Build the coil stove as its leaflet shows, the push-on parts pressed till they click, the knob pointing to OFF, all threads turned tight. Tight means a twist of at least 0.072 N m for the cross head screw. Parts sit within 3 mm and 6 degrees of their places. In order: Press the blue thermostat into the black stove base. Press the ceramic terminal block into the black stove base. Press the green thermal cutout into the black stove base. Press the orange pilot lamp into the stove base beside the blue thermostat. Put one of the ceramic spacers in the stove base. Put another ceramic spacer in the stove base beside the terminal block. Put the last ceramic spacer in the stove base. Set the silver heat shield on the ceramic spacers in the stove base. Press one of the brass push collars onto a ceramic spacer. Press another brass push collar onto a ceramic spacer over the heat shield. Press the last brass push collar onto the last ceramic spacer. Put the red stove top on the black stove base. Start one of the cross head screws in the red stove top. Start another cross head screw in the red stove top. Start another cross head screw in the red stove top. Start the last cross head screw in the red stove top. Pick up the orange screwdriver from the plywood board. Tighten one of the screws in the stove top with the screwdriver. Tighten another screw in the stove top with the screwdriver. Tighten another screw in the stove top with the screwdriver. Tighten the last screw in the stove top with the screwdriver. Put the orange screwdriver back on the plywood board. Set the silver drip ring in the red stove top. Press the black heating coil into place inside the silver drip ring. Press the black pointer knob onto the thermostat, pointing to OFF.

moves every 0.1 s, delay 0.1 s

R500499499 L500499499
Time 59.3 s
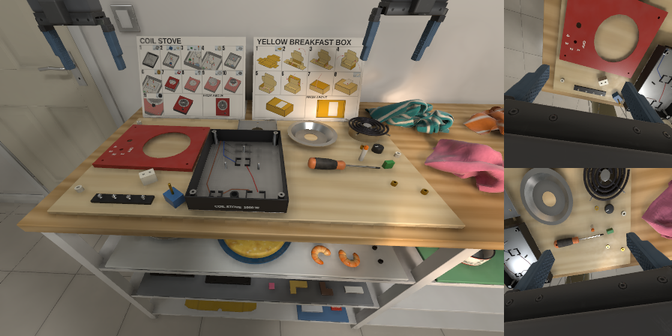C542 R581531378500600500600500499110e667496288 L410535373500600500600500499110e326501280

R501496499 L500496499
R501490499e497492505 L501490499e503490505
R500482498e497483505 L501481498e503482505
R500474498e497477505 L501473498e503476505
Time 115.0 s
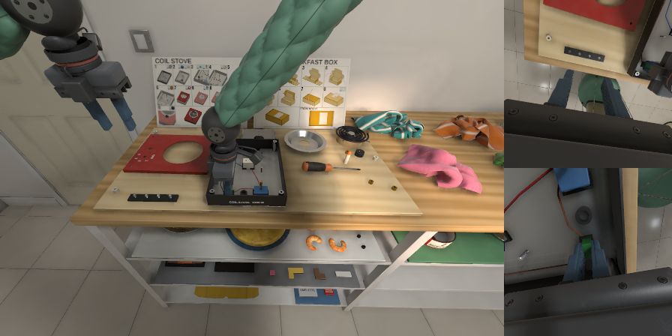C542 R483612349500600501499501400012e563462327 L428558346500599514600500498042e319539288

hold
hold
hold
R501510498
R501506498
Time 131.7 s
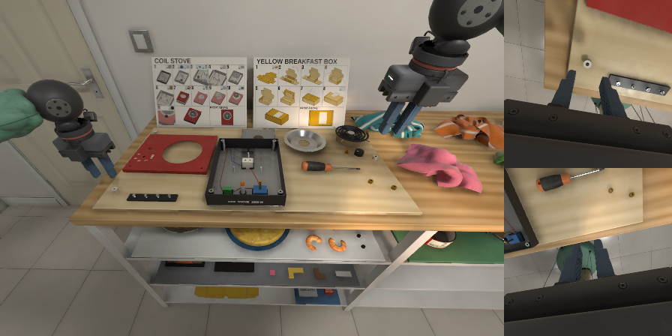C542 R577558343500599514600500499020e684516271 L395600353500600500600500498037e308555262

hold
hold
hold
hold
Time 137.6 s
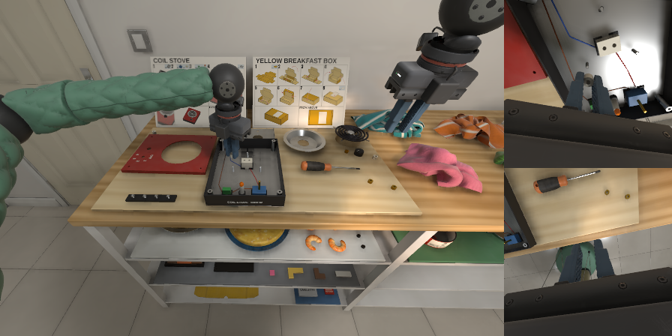C542 R577557343500599514600500499020e683516269 L485598372500600500586500449014e362551341

hold
hold
L499507499
L500515499
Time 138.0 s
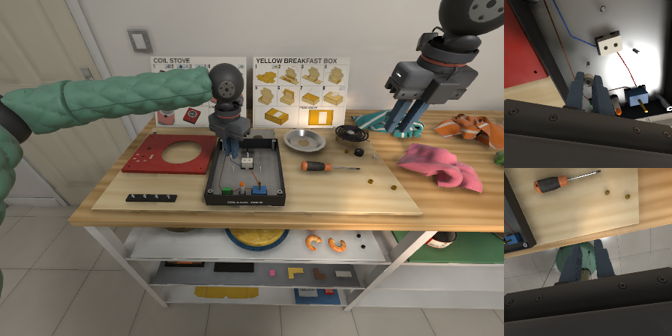C542 R577557343500599514600500499020e684516269 L484598372500600500586500449014e362552341

L500520499
L499520499
L499517499
L499512499
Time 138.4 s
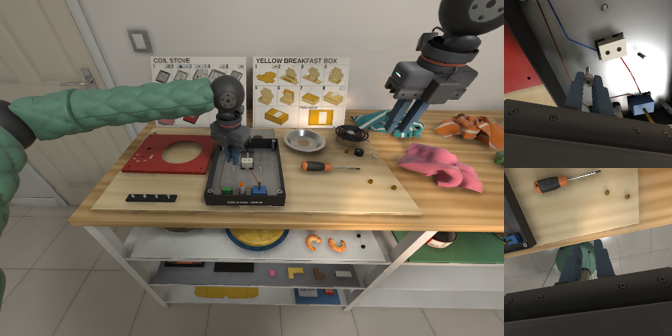C542 R577557343500599514600500499020e684516269 L484607372500600500586500449014e362557341

L499505499
hold
hold
L499504499
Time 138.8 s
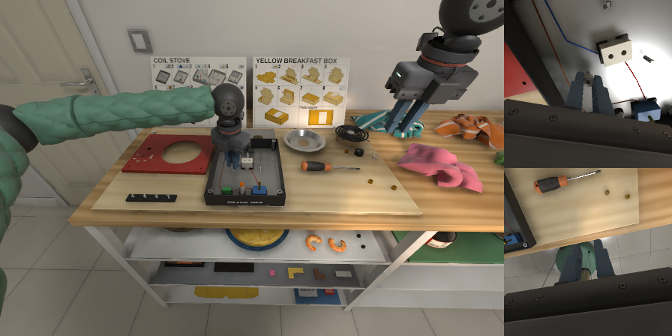C542 R577557343500599514600500499020e684516269 L484609372500600500586500449014e362558341

L499509499
L499511499
L499508499e501502501
L499505499e501501501
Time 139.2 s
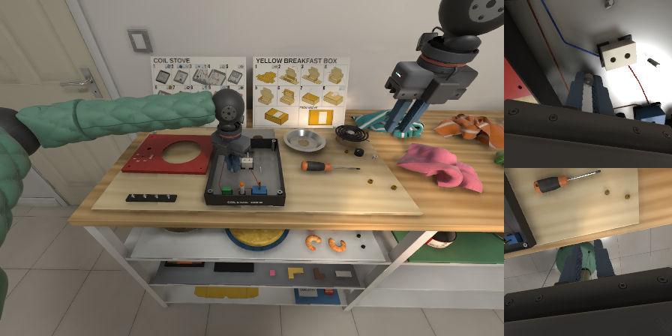C542 R577557343500599514600500499020e684516269 L484613372500600500586500449014e362559341

hold
hold
hold
L499499499500500500510
L499499499500500500509
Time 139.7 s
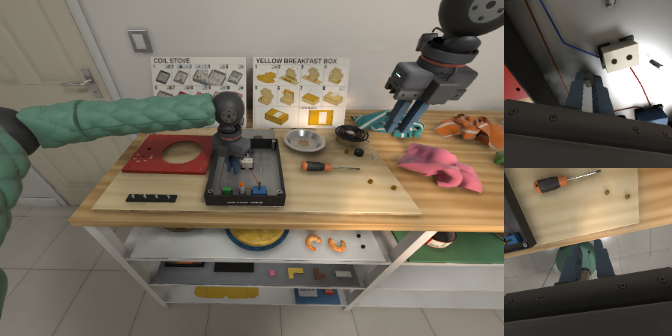C542 R577557343500599514600500499020e684516269 L484614372500600500586500449014e362559341

hold
hold
hold
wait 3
R503502504 L499491499
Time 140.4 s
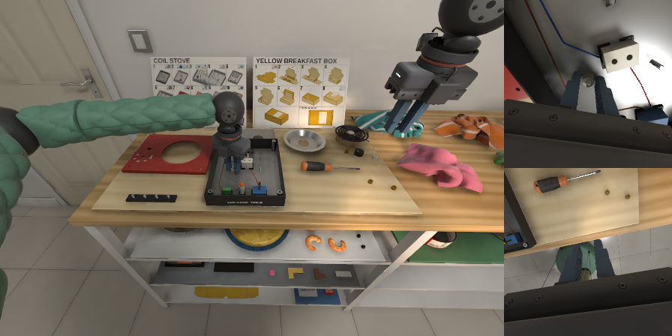C542 R577557343500599514600500499020e684516269 L484614372500600500586500449023e362559341

R507507510499499500505 L499481499
R514515520 L499468499
R520521528498499500508 L497459498
R525525535497498500500e499509510 L489455494501498499500
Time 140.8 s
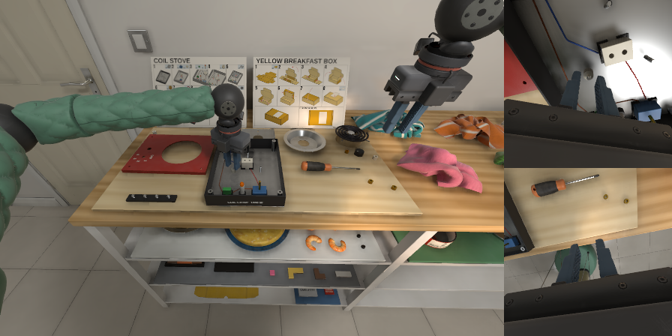C542 R582562349500599512600500500029e685520270 L484605372500600500586500449023e362554341

R528528539497498499504e498508512 L478456489501494499500
R529529540497498499500e497508515 L464459483502491499500e471482475
R530530541497498499503e496509517 L454463478503489499500e461484467
R530530541497498500500e495507519 L450466476503487499500e458487461
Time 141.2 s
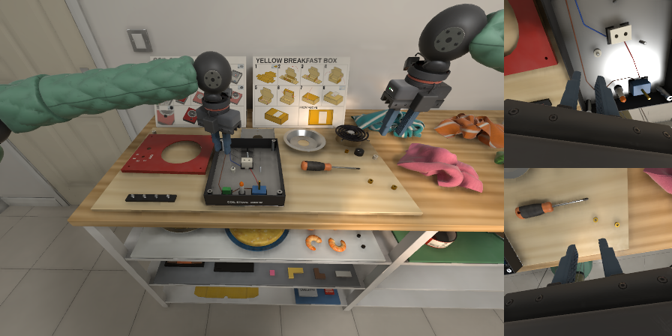C542 R594574366499600507600500503036e684523274 L473587367501600503590500457023e349546330

R529530541498498500500e493506522 L450468476503487499500e460492459
R530530542498498499500e491504524 L451468476503487499500e462492458
R530530541498498499500e490504527 L450467476503487499500e464492454
R525528535498498499500 L450467476503487499500e467493454
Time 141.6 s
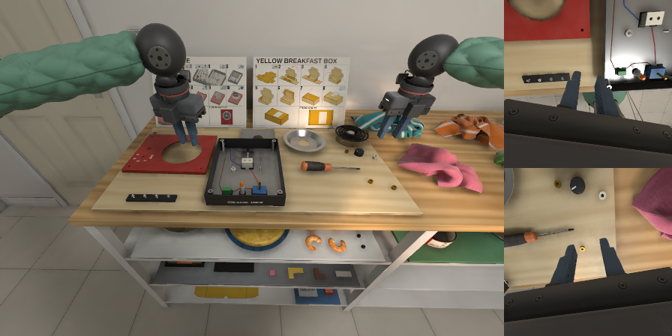C542 R607588383500600502600500506036e682526281 L453574357502600508597500475023e332541312

R518525527498498500500 L450467476503487500500e468495453
R510521515 L454471478502489500500e475497458
R504517505 L460473481502490500500
R500509500 L470480485502492500500
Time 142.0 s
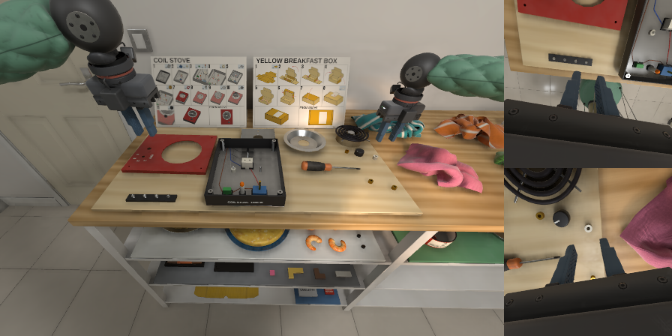C542 R614598393499600499600501508036e680528286 L434562348501599512600500492023e320539292

R500503499 L480487490501495500500
L490493495
hold
hold
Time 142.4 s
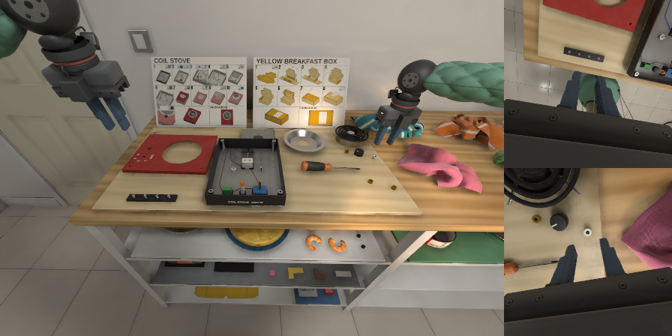C542 R614600394500600500600500508036e681529287 L427557345501599514600500498023e318540287

hold
hold
hold
R499497499 L500499499
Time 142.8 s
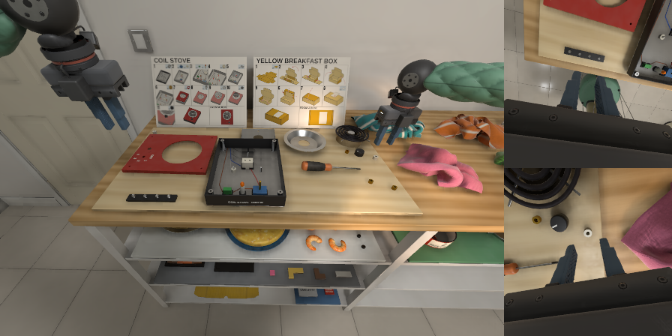C542 R614600393500600500600500508036e681529286 L427557345500599514600500498023e318539287

R498497499 L501500499
hold
hold
hold
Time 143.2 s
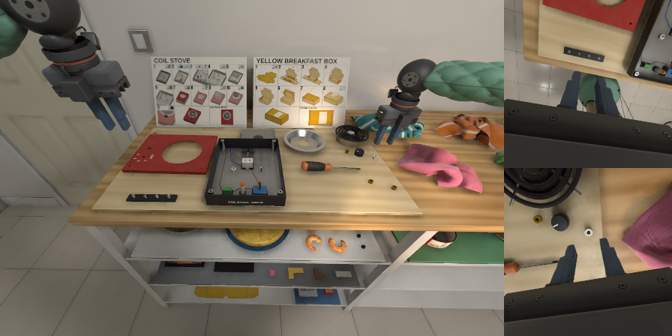C542 R613600393500600500600500508036e680529286 L427557345500599514600500498023e318540287

R500504498
R500511499
R500519499
R500524499500501499500
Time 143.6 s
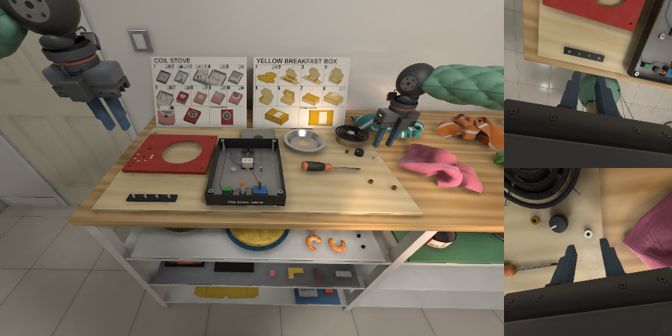C542 R614605393500600500600500508036e681530287 L427557345500599514600500498023e318539287

R500525499e496505510
R500522499e495504511
R500517499e497504508
R500512498e498504506
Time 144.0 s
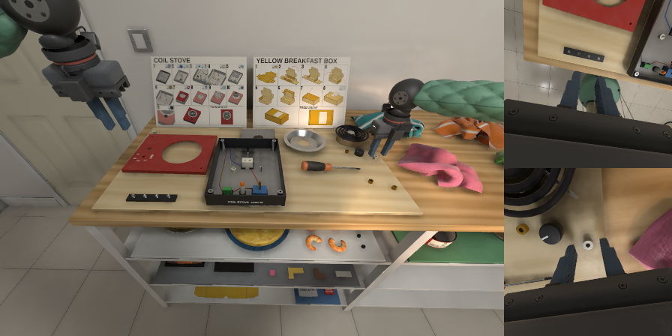C542 R614615393501600500600499507036e680532289 L427557345500599514600500498023e318539287

R500505499e497503507
R500501499e497501506
hold
R499498499500500500464
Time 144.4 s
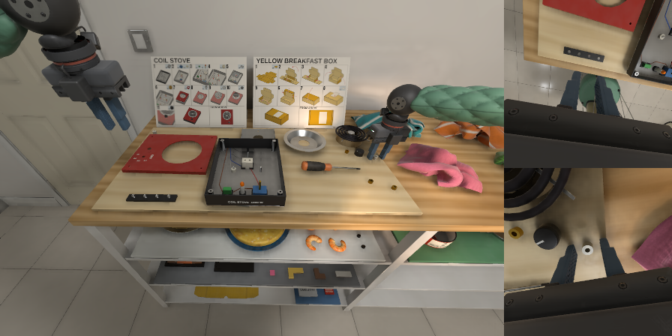C542 R614617393500600500600500507036e680533289 L427557345500599514600500498023e318539287

hold
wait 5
R500499499
hold
R500499500
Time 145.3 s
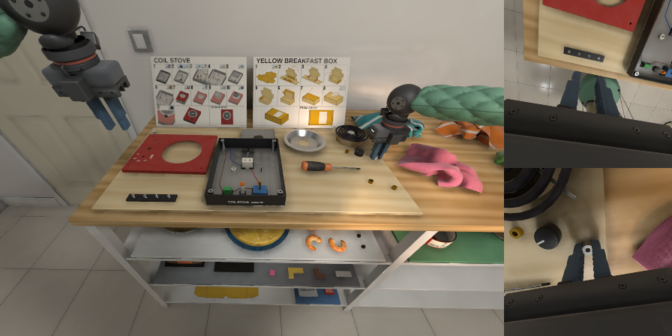C542 R614616393500600500600500507014e680533289 L427557345500599514600500498023e318539287

hold
hold
hold
R500492499
R500482499
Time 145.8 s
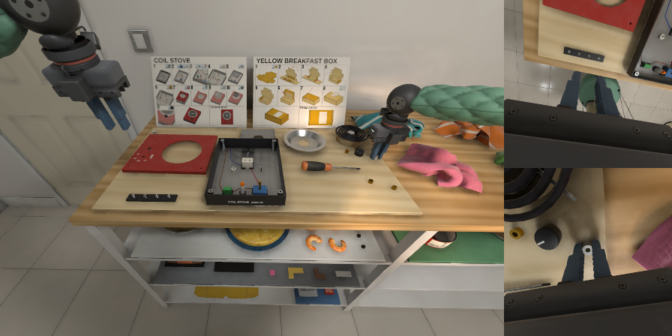C542 R614616394500600500600500507014e680533289 L427557345500599514600500498023e318539287

R500469499
R497460498e497487501 L499498498
R489456497500499500500e494484505
R477460495500498500500e491484510
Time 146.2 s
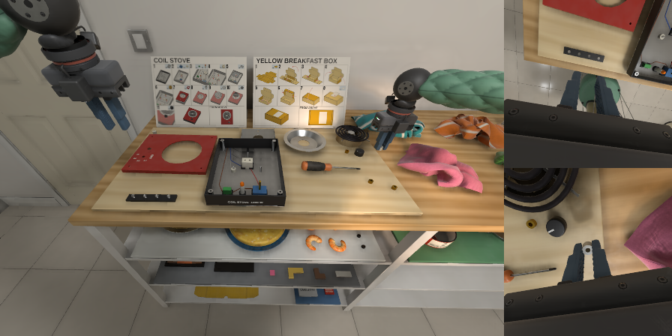C542 R612601393500600500600500507014e680528287 L427557345500599514600500498023e318539287

R459475491500497500500e487486518
R446490488500496500500e483487525
R440497488500495500500e480488530
R440498488500496500500e478488532
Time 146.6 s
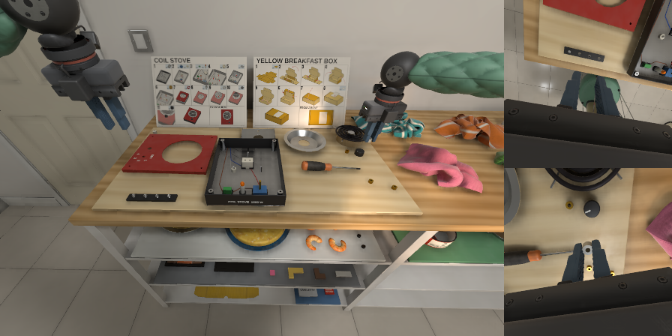C542 R592595389501600500599499513014e675522295 L427557345500599514600500498023e318539287

R439498487500496500500e475488534
R439499486500496501500e473489534
R440499486500496501500e470489535
R440498487500496501500e468489536
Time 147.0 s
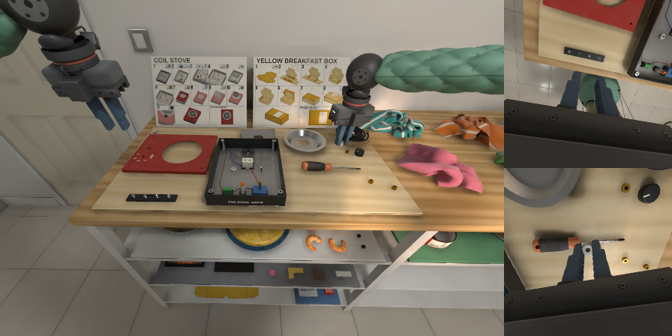C542 R567595384501600500598499518014e665517307 L427557345500599514600500498023e318539287

R439498487500495501500e465490537
R440499487500495500500e463491537
R440499487500496500500e460492537
R441499487500496501500e458492535
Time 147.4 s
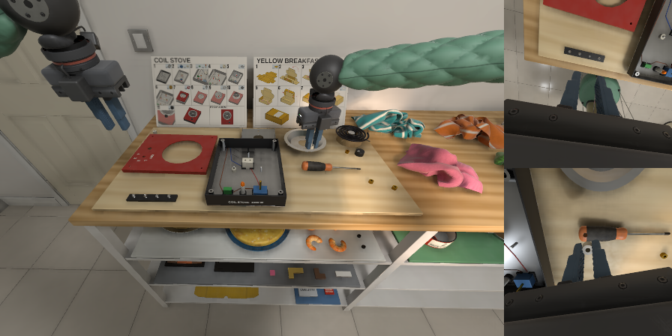C542 R541595379501600500597499525014e650512321 L427557345500599514600500498023e318539287

R441499487500496501500e456493534
R442498488500496501500e455494533
R446499488500496501500e455496531
R454500489500496501500e460499526
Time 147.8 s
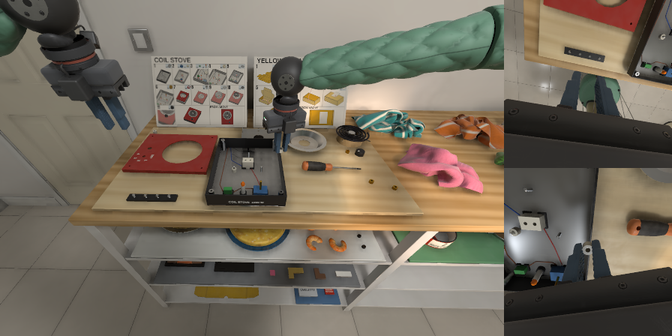C542 R517595374501600500595500530014e633508333 L428557345500599514600500498023e319539287

R469504492
R484507495
R495505498
hold
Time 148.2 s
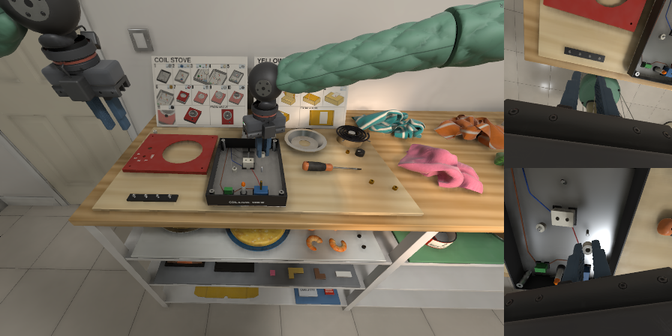C542 R508598372500600500595500532014e626508338 L428557345500599514600500498023e319539287

hold
hold
R501507498
R501515498501499499500
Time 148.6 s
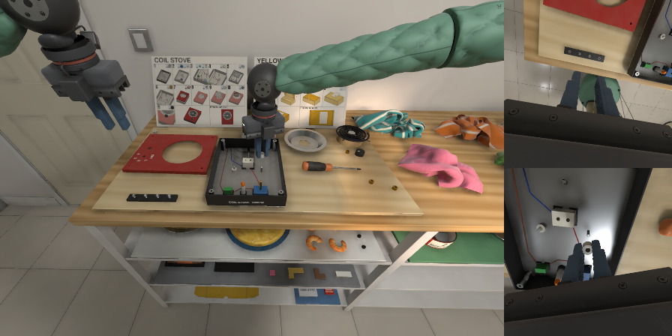C542 R508599372500600500595500532014e625509338 L428557345500599514600500498023e319539287

R501520499
R501520499e494511508
R501517499e495510507
R501511498e496510506
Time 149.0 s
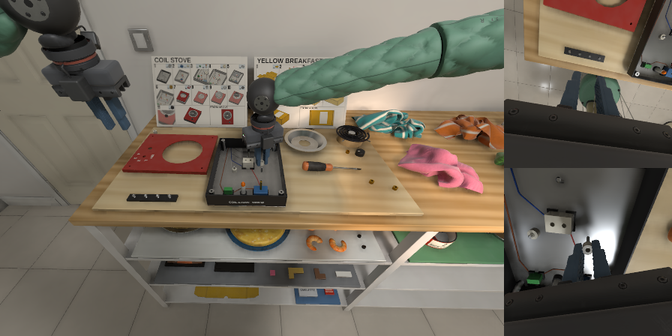C542 R508607372501600500594499533014e624512340 L428557345500599514600500498023e319539287

R501505498e497507504
Re497504503
hold
hold
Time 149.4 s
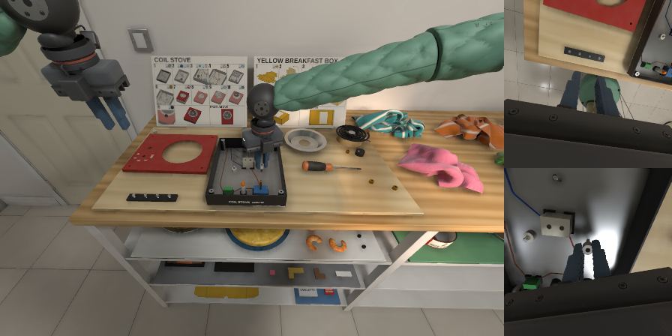C542 R508609372501600501594499533014e624512341 L428557345500599514600500498023e319539287

hold
hold
R502499499
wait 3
R501504499
R501509499
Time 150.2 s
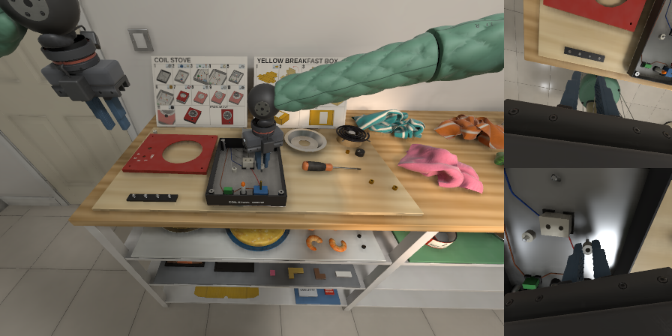C542 R508609372501600501594499533014e624513341 L428557345500599514600500498023e319539287

R501510499
R501509499
R501505499
hold
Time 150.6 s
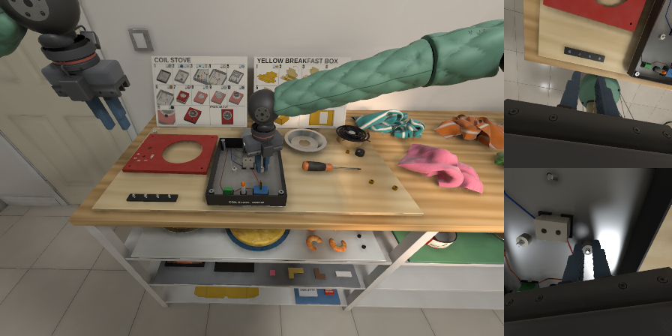C542 R509613372501600500594499533014e624515342 L428557345500599514600500498023e319539287

hold
R501499499500500500510
R501499499500500500509
hold
hold
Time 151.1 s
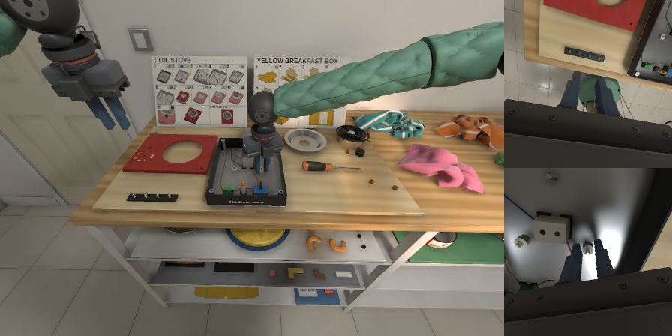C542 R509614372501600500594499533024e624515342 L428557345500599514600500498023e319539287

hold
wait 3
R501491499 L499502506
R501482499e500493498 L496505515499499500503
R501470499e501487495 L491510528
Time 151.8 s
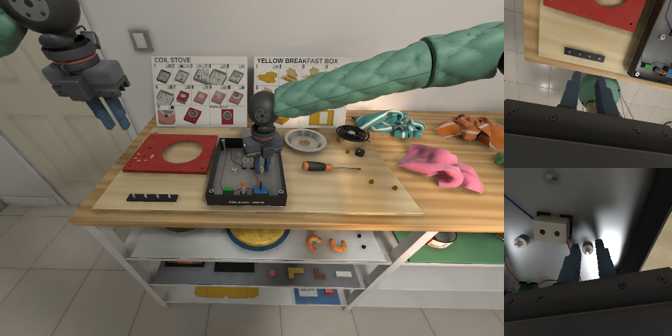C542 R509611372501600501594499533023e624514341 L427558347500599514600500498023e319540287

R503461498e504484492 L487515538499500500505
R511457494500502501500e512484486 L484519547498500500500
R522457489501503501500 L482520553498500501503
R536463484502505501500 L482521555498500501500e509508519
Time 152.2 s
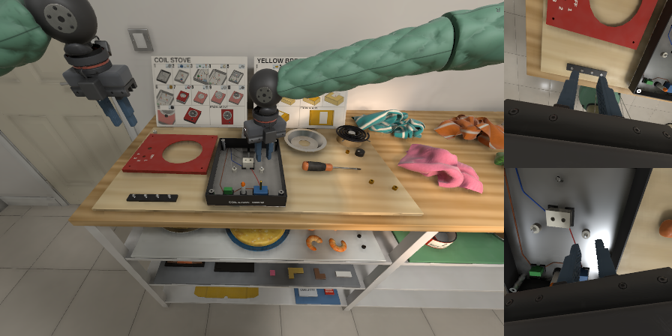C542 R512596370500600501595500531023e631506334 L421565364501599510600499499031e321544291

R547468480502507500500 L482521555498500501500e510506520
R551471478502507501500 L481521555498500500500
R551472478503507501500 L480521555499500500505
R550473478503507500500e543501457 L480522555499500500500
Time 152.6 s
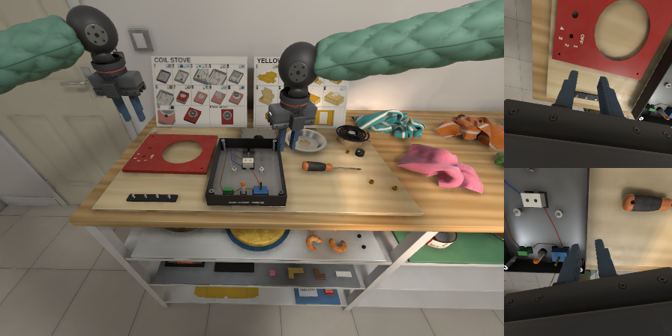C542 R530583363499600505597500523023e650503316 L412575388501600507600499499036e324547299

R550472478502508500500e540501455 L481522556499500501500
R552471478502508500500e541506452 L481522557498500501500
R552472478503507500500e538511452 L481520556498500501500
R551472478503507500500e535514452 L481521555498500500500
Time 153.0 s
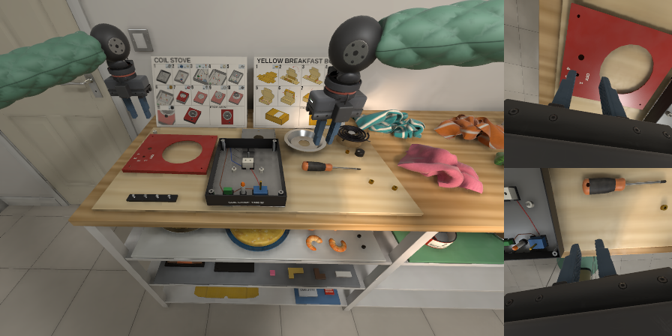C542 R551572354499600509599500512023e668505294 L404584411500600503600500499036e331549310

R551472478502507500500e534518452 L481522555499500500500
R547474480502507500500e528519457 L483521548499500501500
R540478482502506499500e521517465 L487520538
R529484487501504499500e514513476 L492519522
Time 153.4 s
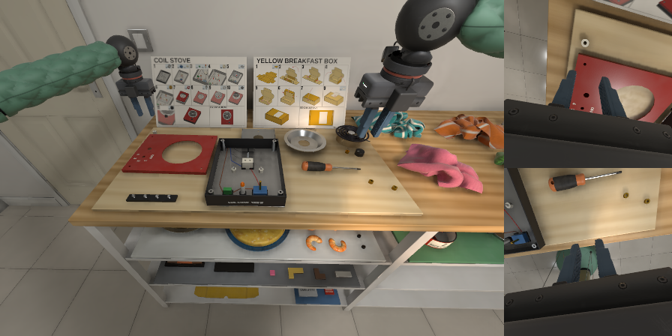C542 R571561346499599513600500502023e681513273 L396594433500600500600500499036e340552321

R518489491501503500500 L497517508
R508493495 L499509501
L499503500500500500500
hold
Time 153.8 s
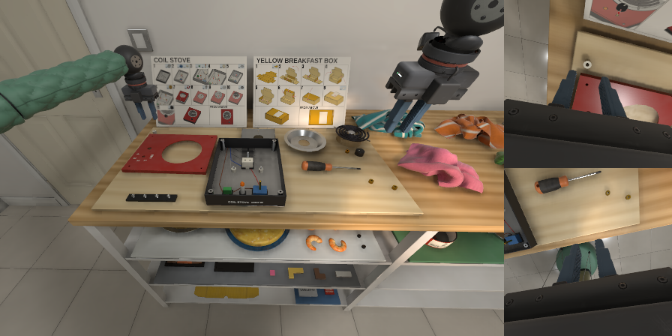C542 R578557343500599514600500499023e684516268 L395600437500600500600500499036e341554322

L500499499
hold
hold
hold
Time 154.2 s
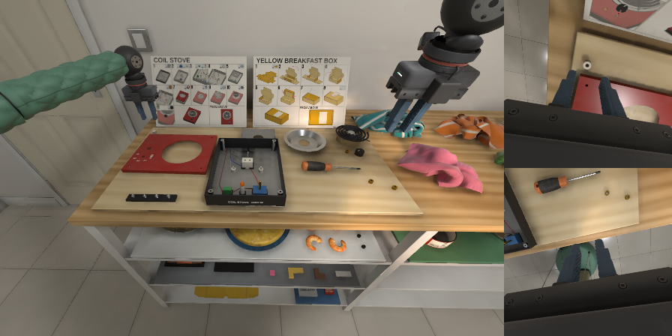C542 R578557343500599514600500499023e684516268 L395600437500600500600500499036e341554322

R499499499
R499499499
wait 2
L500504499
L500511498
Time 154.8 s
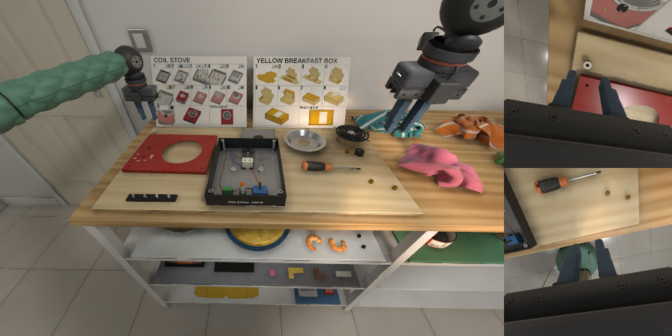C542 R577557343500599514600500499023e684516269 L395601437500600500600500499036e341554322

L500520498
L499524499e504509504
L500525499e505509505
L500522498e505510505
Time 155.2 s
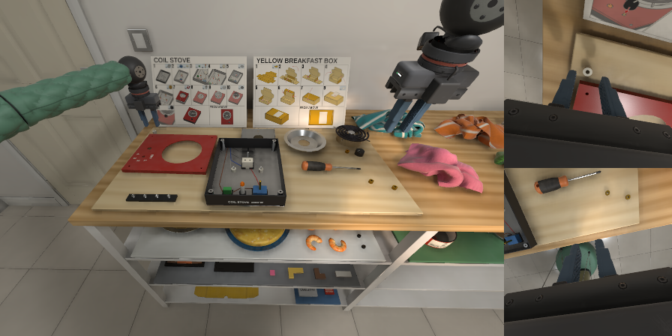C542 R577557343500599514600500499023e684516269 L394611437500600500600500499036e341558322

L500518498e505511505
L499512499e505508505
L500505499
hold
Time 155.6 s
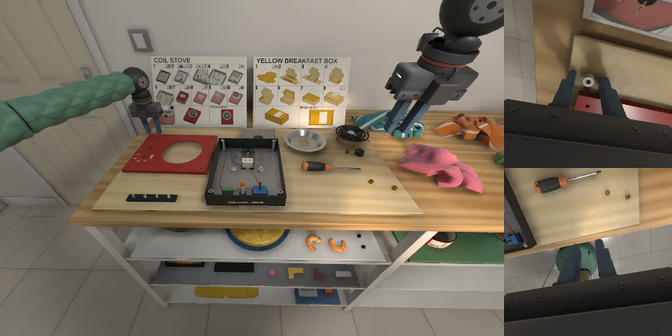C542 R577557343500599514600500499023e684516269 L394617437500600500600500499036e341560322

L501498499500500500464
L500499499
hold
hold
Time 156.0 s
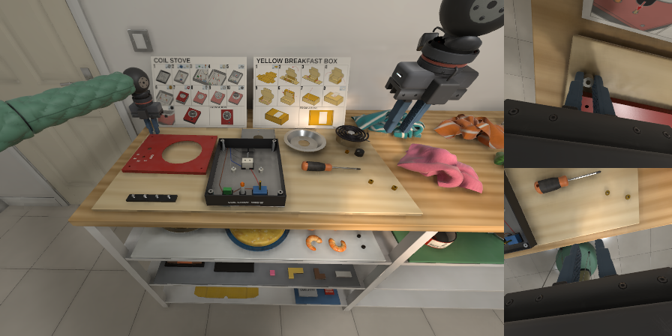C542 R577557343500599514600500499023e684516269 L394617437500600500600500499014e341560322

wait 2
L500491499
L500481499
L500467499
L502459498
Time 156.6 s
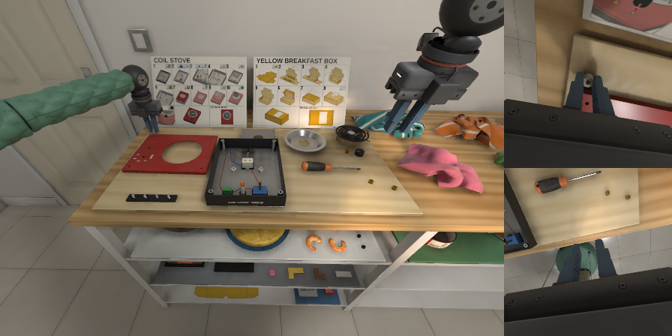C542 R577557343500599514600500499023e684516269 L394612437500600500600500499014e341558322

Re498499505 L512456494e506484506
L525462488e508486508
L540476481500500500500e508493508
L551491476e509500509
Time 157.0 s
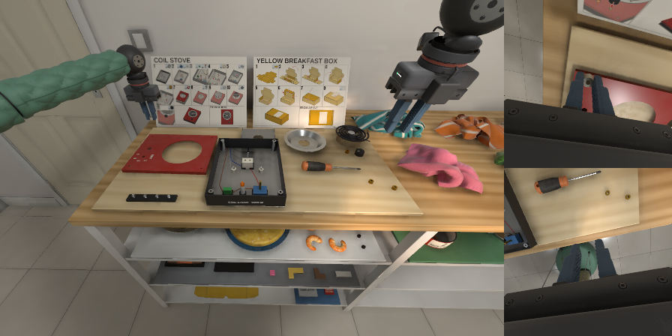C542 R577556343500599514600500499023e684515269 L401595434500600500600500499014e341551323

L558498473e511501511
L557500473e513503513
L558498474e517503517
L558498473e519502518
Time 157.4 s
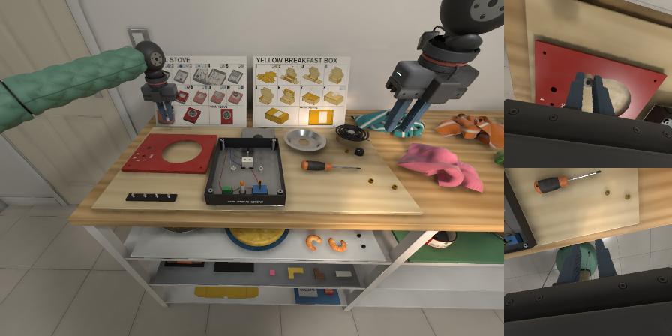C542 R577557343500599514600500499023e684515269 L425595424500600500600500499014e345552327

L558499472e520502519
L557499473e521502519
L558498473e524502521
L557501473e527503522
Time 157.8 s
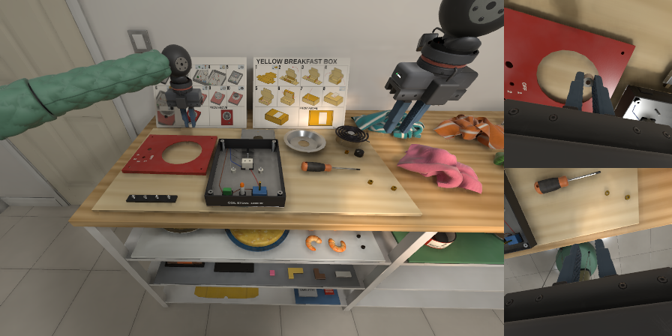C542 R577558343500599514600500499023e684516269 L449596413500600500600500499014e352553334

L558498474e531501524
L557499473e531502523
L556497474e533501523
L555499473e535503523
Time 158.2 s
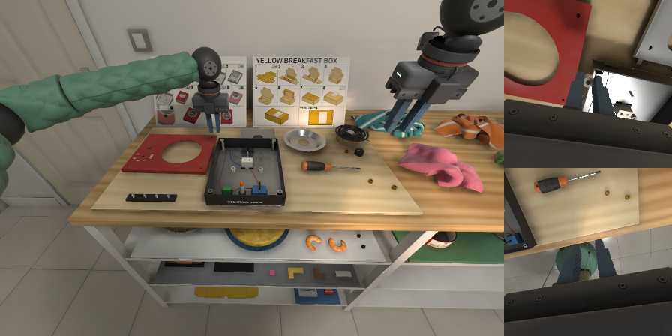C542 R577557343500599514600500499023e684516269 L473595402500600500600500499014e364551342

L551499475e534501521
L544500479
L529504486
L517507491
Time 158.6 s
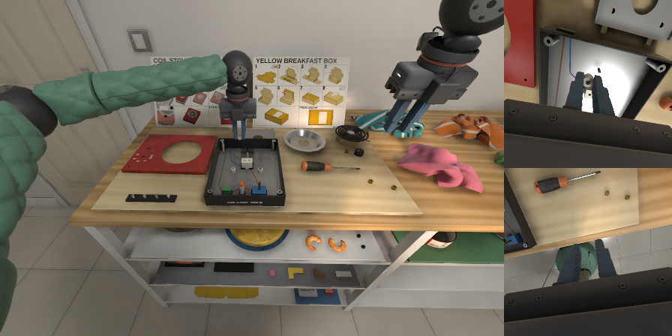C542 R577557343500599514600500499023e683515269 L493596393500600500600500499014e376551350

L505505496
hold
hold
hold
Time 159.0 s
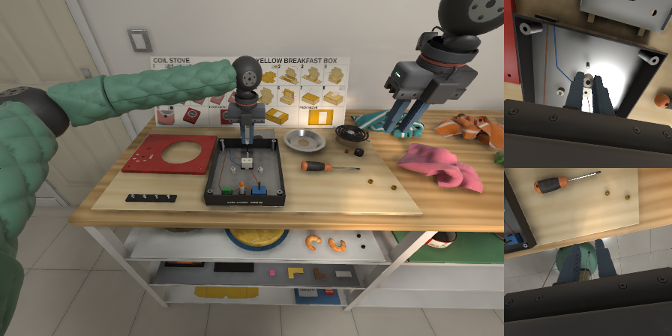C542 R577557343500599514600500499023e683515269 L496598391500600500600500499014e377552350

hold
hold
hold
L498498499
